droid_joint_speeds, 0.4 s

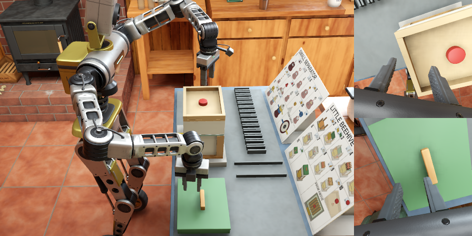R joints 86 63 -99 89 -91 78 -67, 462 -368 934, -1 0 -100, 100 7 -1, 36. L joints 115 18 -103 84 -66 88 42, 464 49 1126, 0 0 -100, -34 -94 0, 56. Torso joints 464. Base. Camera 597 -1172 1877, -17 77 -61, 98 19 -4

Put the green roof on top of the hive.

[-0.12, -0.32, -0.04, -0.45, 0.04, -0.16, -0.36, 0.67, 0.12, 0.58, -0.03, 0.16, -0.04, 0.19, -0.39, 0.49, 0.003, 0.000, 0.000, 0.000]
